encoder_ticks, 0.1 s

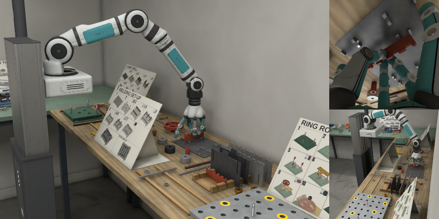R joints 19 64 78 -3 38 70, 641 -210 47, -1 -4 -100, 6 -100 4, 2, tips 0 -7 146, 89 -29 145, 6 7 147, -6 7 147, -90 -29 145. Torso joints 865. Base. Camera -372 -1609 654, 50 83 -27, 86 -51 1
2265,2772,2939,2009,2476,2849,2,0,-7,146,89,-29,145,6,7,147,-6,7,147,-90,-29,145,865,0,0,2048

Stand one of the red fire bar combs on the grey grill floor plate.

2265,2779,2935,2008,2472,2850,0,0,6,137,89,-29,145,-3,-4,137,3,-4,137,-89,-29,145,865,0,0,2048
